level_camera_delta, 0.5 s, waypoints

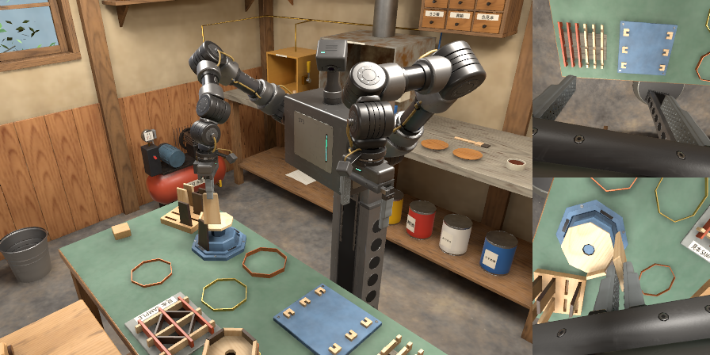R -206 674 1218, -1 100 -9, -7 -9 -99, 8. L 198 496 804, 0 100 0, -53 0 85, 110. Base. Camera 920, -2 45 89, 100 3 0

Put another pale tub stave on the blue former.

R501584500501500500492 B500500500
